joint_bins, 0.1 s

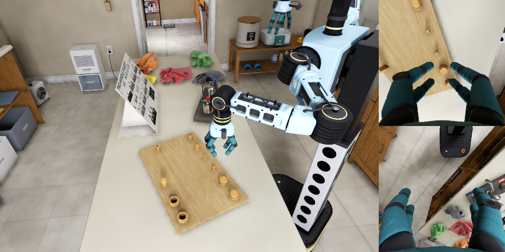R joints -21 133 52 114 -45 92 142, 362 -193 369, 0 0 -100, 0 100 0, 112, tips 19 -66 131, 19 66 131, -19 66 131, -19 -66 131. L joints 99 144 -97 129 84 -93 35, 158 525 135, 1 -1 -100, -65 -76 0, 30, tips 18 23 131, 19 -23 131, -19 -23 131, -19 23 131. Torso joints 729. Base. Camera -259 1073 767, 58 -55 -61, -71 -70 -4

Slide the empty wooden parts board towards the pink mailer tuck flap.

128 128 128 128 128 128 128 255 128 128 128 128 128 128 128 128 128 128 128 128 106 128 123 124 134 153 128 68 128 128 128 128 128 128 128 128 128 128 128 128 128 128 128 128
